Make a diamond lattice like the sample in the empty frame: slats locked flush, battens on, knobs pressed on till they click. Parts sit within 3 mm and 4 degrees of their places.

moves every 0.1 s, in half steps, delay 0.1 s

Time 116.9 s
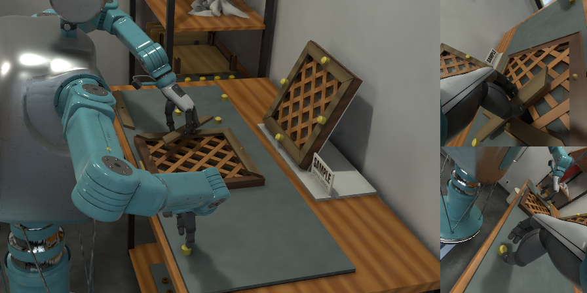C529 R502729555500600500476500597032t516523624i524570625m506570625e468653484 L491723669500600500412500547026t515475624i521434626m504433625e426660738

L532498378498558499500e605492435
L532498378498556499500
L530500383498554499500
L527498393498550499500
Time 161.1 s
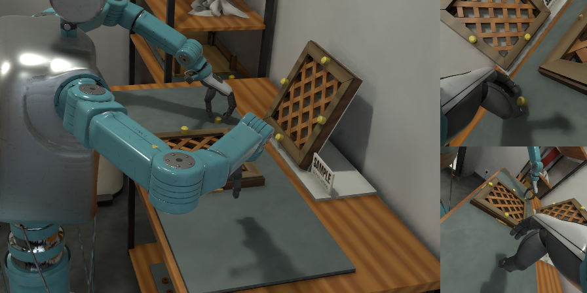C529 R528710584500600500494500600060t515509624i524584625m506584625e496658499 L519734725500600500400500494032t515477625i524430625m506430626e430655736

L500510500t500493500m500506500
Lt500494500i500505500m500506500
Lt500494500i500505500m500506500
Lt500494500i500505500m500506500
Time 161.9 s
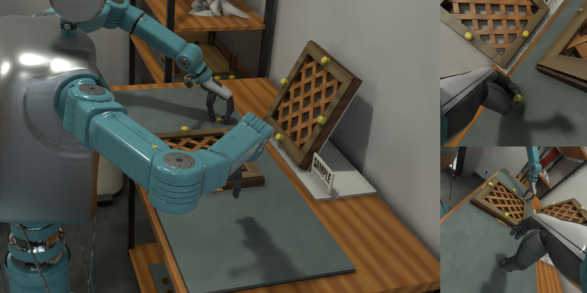C529 R528710584500600500494500600060t515509624i524584625m506584625e496658499 L519736725500600500400500494016t515468625i524436626m506438626e431657736

Lt501486496i499508498m500508497
L500496500
L500478500
L500460500e492472503
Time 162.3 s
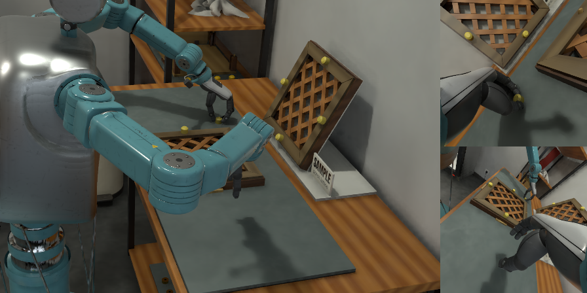C529 R528710584500600500494500600060t515509624i524584625m506584625e496658499 L519736725500600500400500494014t515467625i524437625m507438625e430656736

L500450500
L502450496
L507452477
L515456451
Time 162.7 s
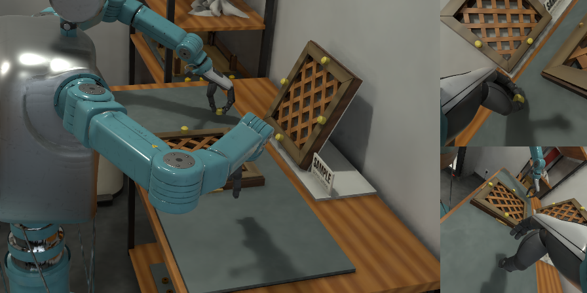C529 R528710584500600500494500600060t515509624i524584625m506584625e496658499 L519727725500600500400500494014t515467625i524437625m507439625e429652737

L523470420
L529490399
L532500387e564494464
L533502385e567494457
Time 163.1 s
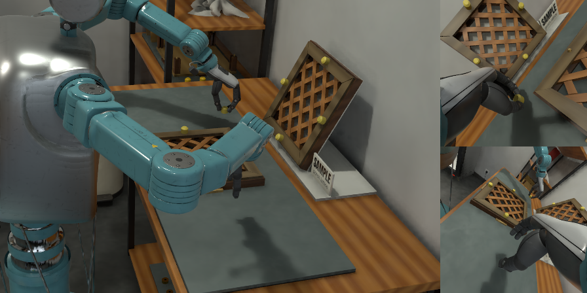C529 R528710584500600500494500600060t515509624i524584625m506584625e496658499 L524721710500600500400500494014t515467625i524437625m507439625e435649734

L532500387e567500453
L531500386e565506449
L532500387e566504441
L532502393e562504437
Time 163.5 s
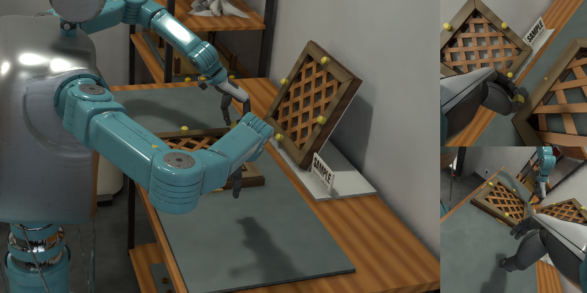C529 R528710584500600500494500600060t515509624i524584625m506584625e496658499 L531721685500600500400500494014t515467625i524437625m507439625e449649724

L521514424
L511524459
L504524487
L502516496
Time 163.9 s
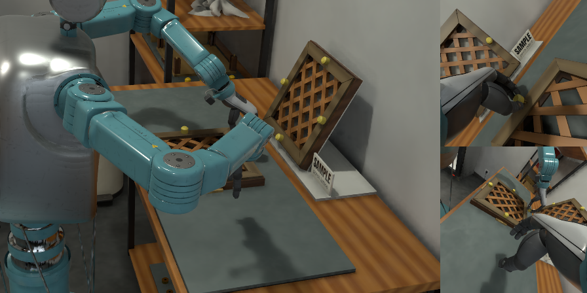C529 R528710584500600500494500600060t515509624i524584625m506584625e496658499 L535723668500600500400500494014t515467625i524437625m507439625e459651713

L500510500
hold
hold
hold
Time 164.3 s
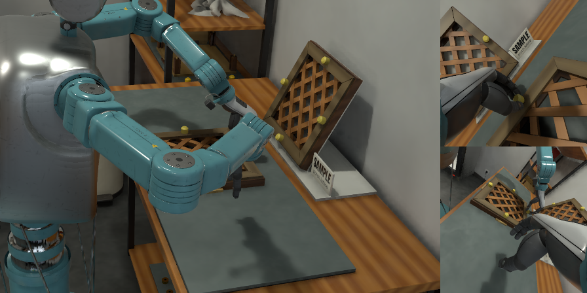C529 R528710584500600500494500600060t515509624i524584625m506584625e496658499 L536726668500600500400500494014t515467625i524437625m507439625e460653713

L499504502
L499506502
L499508502
L500508500
L500510500
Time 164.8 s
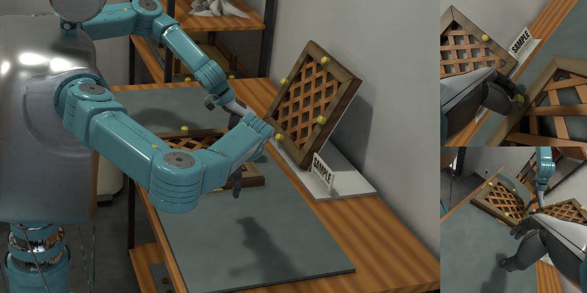C529 R528710584500600500494500600060t515509624i524584625m506584625e496658499 L536727668500600500400500494014t515467625i524437625m507439625e460653713

L500508500
L500504500
hold
L500500500
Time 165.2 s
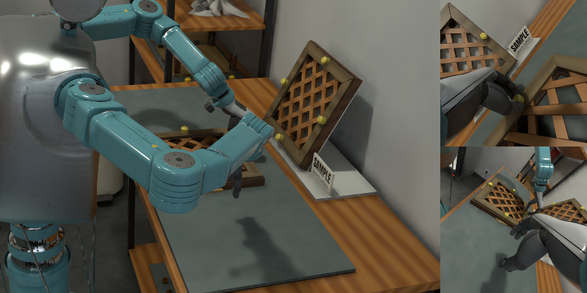C529 R528710584500600500494500600060t515509624i524584625m506584625e496658499 L536728668500600500400500494014t515467625i524437625m507439625e460654713

hold
Lt502482494i499508497m499508497
L500504500t503474490i498513496m499512495
L500510500t504471488i498514495m499513494
L500514500t504471487i497515495m499514494
L500516500
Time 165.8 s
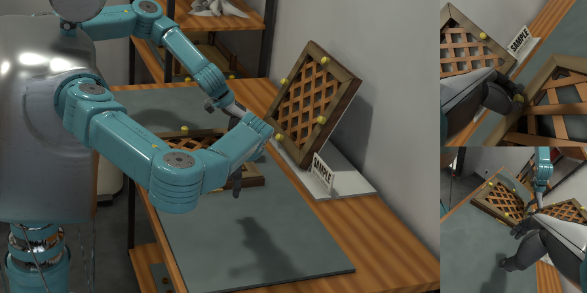C529 R528710584500600500494500600060t515509624i524584625m506584625e496658499 L536729668500600500400500494013t516466625i524438625m507439625e460655713

L500518500
hold
L498510499
L498504499
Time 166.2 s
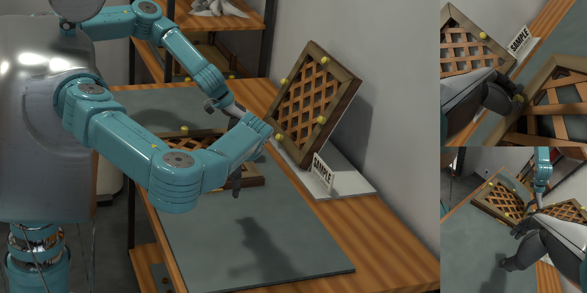C529 R528710584500600500494500600060t515509624i524584625m506584625e496658499 L536729668501600500400501494013t515467624i524438625m506440625e460655713

L500500500
L500496500
hold
L500496500
hold
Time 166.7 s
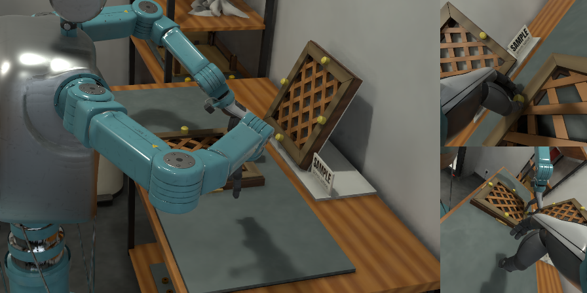C529 R528710584500600500494500600060t515509624i524584625m506584625e496658499 L536729668500600500400500494013t516466624i524437625m506440625e460655713

hold
Lt501485495i499508497m500507497
Lt499500500i500501500m500501500
Lt500501500i500499500m500499500
Lt500501500i500498500m500499500
Lt500501500i500498500m500498500
Lt500502500i500497500m500498500
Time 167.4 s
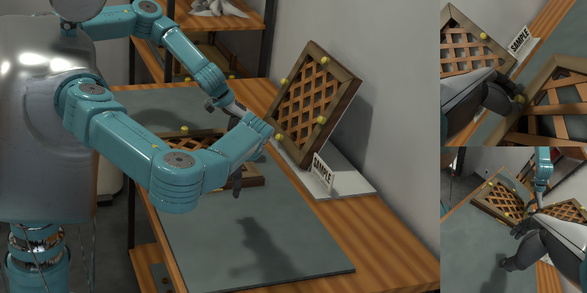C529 R528710584500600500494500600060t515509624i524584625m506584625e496658499 L536728668500600500400500494018t515469625i524435626m506437626e460655713

Lt500509499i500493500m500491499
Lt500508500i500495500m500493499
Lt500505500
hold
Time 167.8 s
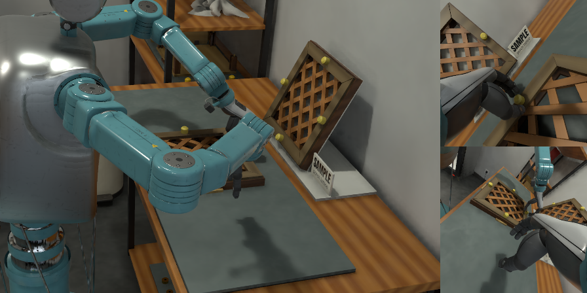C529 R528710584500600500494500600060t515509624i524584625m506584625e496658499 L536728668500600500400500494032t515476624i524429626m507430625e460655713

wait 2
L500488500
L500466500e499472502
L485454517t500505500i500496500m500495500
L457460548t500510500i500490500m500490500
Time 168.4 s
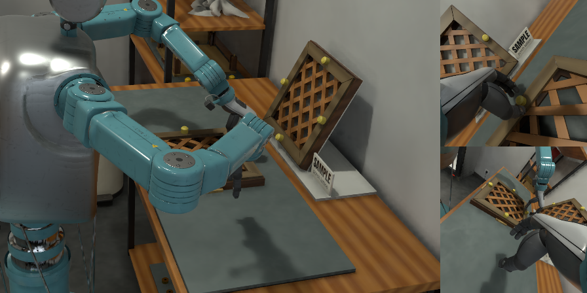C529 R528710584500600500494500600060t515509624i524584625m506584625e496658499 L535724669500600500400500494033t515477625i524429626m507429625e458650715

L432470576t500513500i500487500m500487500
L419478590m500491500e412480575
L416484595e402478570
L416486595
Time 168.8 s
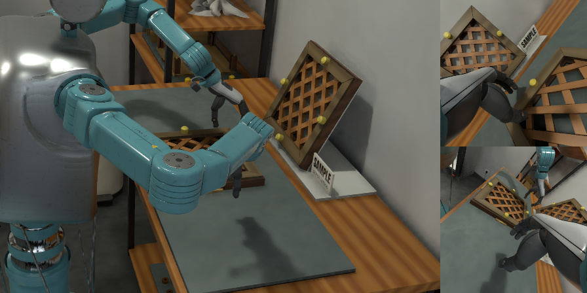C529 R528710584500600500494500600060t515509624i524584625m506584625e496658499 L523718682500600500400500494057t515489625i524417626m507417625e445647727

L415486597
L414486596
L415484597
L415484597e375504524
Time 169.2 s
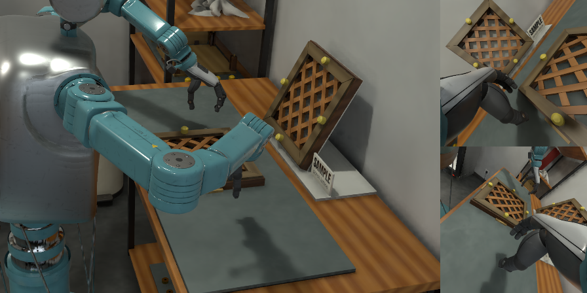C529 R528710584500600500494500600060t515509624i524584625m506584625e496658499 L505715703501600500400501494060t515491625i524416626m507416625e421646739

L416484595
L418486591
L431490578
L454492553
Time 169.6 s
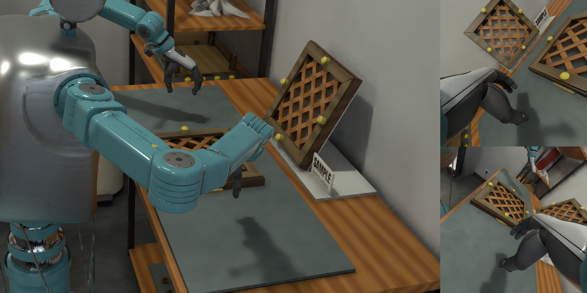C529 R528710584500600500494500600060t515509624i524584625m506584625e496658499 L487711723501600500400501494060t515491625i524416626m507416625e394649742

L474494530
L488498516
L494500508
hold
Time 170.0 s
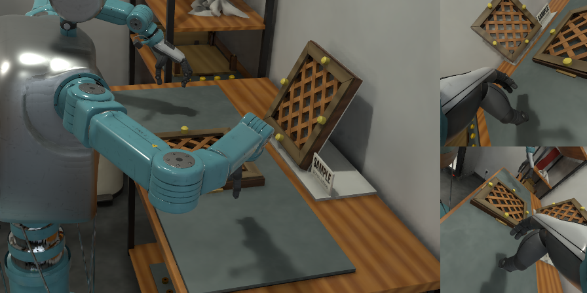C529 R528710584500600500494500600060t515509624i524584625m506584625e496658499 L480710731500600500400500494060t515491625i524416626m507416625e385652741

hold
hold
hold
hold
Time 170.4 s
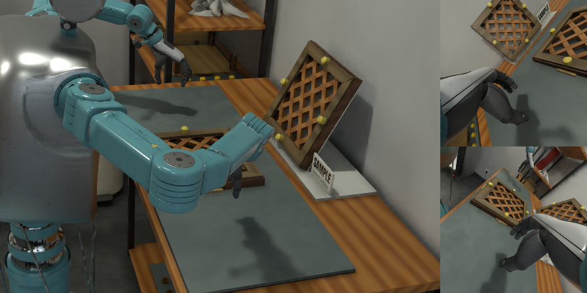C529 R528710584500600500494500600060t515509624i524584625m506584625e496658499 L480710731500600500400500494060t515491625i524416626m507416625e385652741

hold
hold
hold
hold
